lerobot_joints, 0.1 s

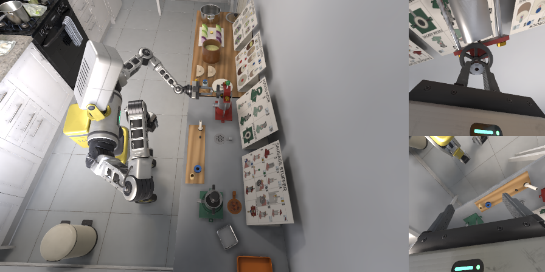R joints 121 40 -75 124 -50 103 -58, 260 -120 380, 0 1 -100, 50 87 1, 110. L joints 87 57 -115 102 -39 -45 99, 620 254 235, 99 -17 0, 14 85 50, 28. Torso joints 472. Base. Camera 436 -575 1161, 9 47 -88, 99 -14 3
{"right_j1.pos": 120.8, "right_j2.pos": 40.1, "right_j3.pos": -75.5, "right_j4.pos": 124.2, "right_j5.pos": -50.3, "right_j6.pos": 102.6, "right_j7.pos": -58.2, "right_grip.pos": 100, "left_j1.pos": 86.6, "left_j2.pos": 57.3, "left_j3.pos": -114.7, "left_j4.pos": 102.0, "left_j5.pos": -38.5, "left_j6.pos": -44.8, "left_j7.pos": 99.5, "left_grip.pos": 26, "t1.pos": 471.5, "forward.pos": 0.0, "left.pos": 0.0, "turn_left.pos": 0.0}

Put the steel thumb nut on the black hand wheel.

{"right_j1.pos": 120.8, "right_j2.pos": 40.1, "right_j3.pos": -75.5, "right_j4.pos": 124.2, "right_j5.pos": -50.3, "right_j6.pos": 102.5, "right_j7.pos": -58.2, "right_grip.pos": 100, "left_j1.pos": 86.3, "left_j2.pos": 56.3, "left_j3.pos": -114.3, "left_j4.pos": 100.7, "left_j5.pos": -38.3, "left_j6.pos": -44.4, "left_j7.pos": 99.6, "left_grip.pos": 0, "t1.pos": 471.5, "forward.pos": 0.1, "left.pos": 0.0, "turn_left.pos": 0.0}
